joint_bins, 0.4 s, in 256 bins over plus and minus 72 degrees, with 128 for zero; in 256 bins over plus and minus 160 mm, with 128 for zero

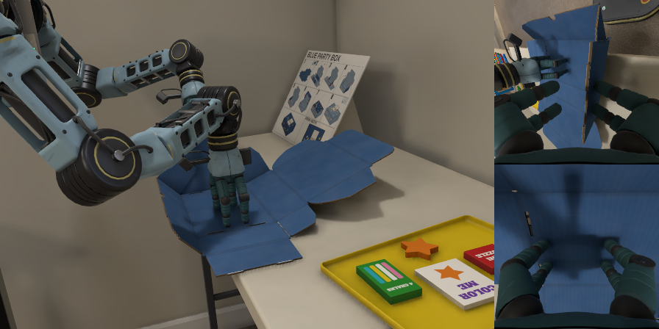R joints 26 11 -45 90 26 -101 -44, 432 -63 17, 0 0 -100, 1 100 0, 77, tips 19 -47 131, 19 46 131, -19 46 131, -19 -46 131. L joints 21 42 -27 109 79 -84 -55, 426 127 133, -1 -61 -79, 1 79 -61, 41, tips 19 29 113, 19 -29 113, -19 -29 113, -19 29 113. Torso joints 711. Base. Camera 251 -933 389, 24 92 -30, 96 -27 -9

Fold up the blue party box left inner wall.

128 128 128 128 128 128 128 176 128 128 128 128 128 128 128 128 128 128 128 128 143 108 106 124 105 122 148 94 128 128 128 128 128 128 128 128 128 128 128 128 128 128 128 128
